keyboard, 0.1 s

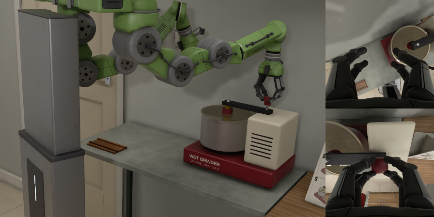R 427 459 1660, 0 100 0, 81 0 -59, 16, tips 20 -15 145, 18 17 145, -18 15 145, -18 -16 145. L 159 384 1884, 37 91 21, 49 0 -87, 58, tips 19 37 146, 18 -38 147, -18 -37 147, -18 37 147. Base. Camera 784, 1 30 95, 100 -3 0

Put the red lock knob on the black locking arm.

R> d1 f3 l1 x15 L> x1
